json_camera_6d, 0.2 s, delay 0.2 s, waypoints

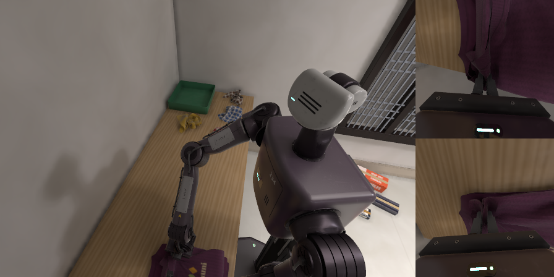R -151 529 983, -32 63 71, 93 37 9, 10. L -198 666 846, -31 63 71, 93 36 8, 7. Base. Camera 1145, 2 -71 -70
{"right": {"position": [-0.151, 0.529, 0.983], "rotation": [0.208, -0.686, 0.697, 0.926, 0.368, 0.086], "gripper": 0.010}, "left": {"position": [-0.198, 0.666, 0.846], "rotation": [0.206, -0.685, 0.699, 0.928, 0.364, 0.082], "gripper": 0.007}, "base": [0.000, 0.000, 0.000]}

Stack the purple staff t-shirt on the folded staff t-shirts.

{"right": {"position": [-0.153, 0.531, 0.988], "rotation": [0.209, -0.688, 0.695, 0.975, 0.205, -0.091], "gripper": 0.007}, "left": {"position": [-0.201, 0.668, 0.849], "rotation": [0.208, -0.685, 0.699, 0.975, 0.200, -0.095], "gripper": 0.004}, "base": [0.000, 0.000, 0.000]}
